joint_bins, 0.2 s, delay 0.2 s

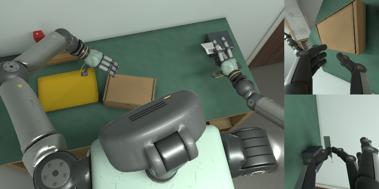R joints -1 68 -39 100 24 2 62, 607 -387 995, 95 27 -17, 17 3 98, 0, tips 0 -8 144, 23 81 144, 0 4 146, -23 78 145. L joints 89 32 -119 68 -41 53 17, 576 113 983, -27 -67 -69, 45 54 -71, 26, tips 0 22 145, 23 -21 146, 0 -21 146, -23 -21 146. Torso joints 845. Base. Camera -19 50 2004, 41 -5 -91, -13 -99 0

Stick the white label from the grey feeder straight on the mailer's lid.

129 111 125 144 133 105 105 0 128 128 128 128 128 128 128 128 128 128 128 128 126 126 129 125 125 129 135 53 128 128 128 128 128 128 128 128 128 128 128 128 128 128 128 128
